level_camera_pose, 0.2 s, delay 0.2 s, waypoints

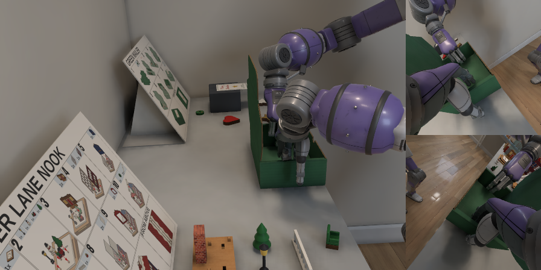R 183 463 1005, -6 98 20, 0 20 -98, 29, tips 15 25 124, 24 69 125, 6 69 125, -10 41 71. L 183 451 790, 2 100 -4, -3 -4 -100, 68, tips 15 -6 125, 24 -89 126, 6 -89 125, -10 -39 65. Base. Camera 1273, -3 40 92, 100 7 0
R546616501494598520500520402029t500500500i500500500m500500500r500500500 L546613448502600496497496400068t500500500i500500500m500500500r500500500 B500500500

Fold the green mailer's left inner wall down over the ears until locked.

R546614502494598520499520402029t500499500i500499500m500499500r501498500 L545612447501600500499500400069i500499500r500499507
